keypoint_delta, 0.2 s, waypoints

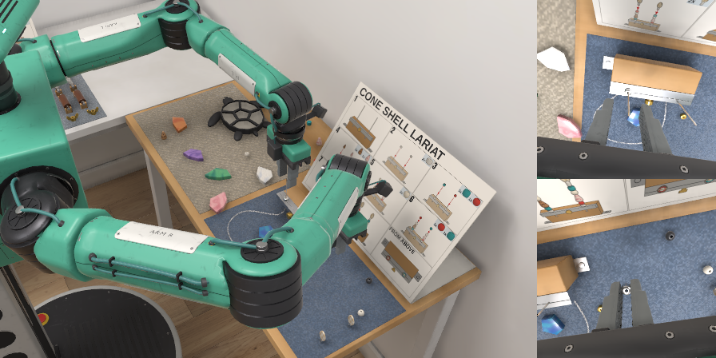R 156 949 769, 1 100 0, 51 0 -86, 11. L 50 901 931, 0 100 0, 50 0 -87, 32. Base. Camera 1025, 1 70 72, 100 -1 0

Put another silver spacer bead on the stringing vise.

R467431546504500491493500509 L508485574501499500501500500 B500500500
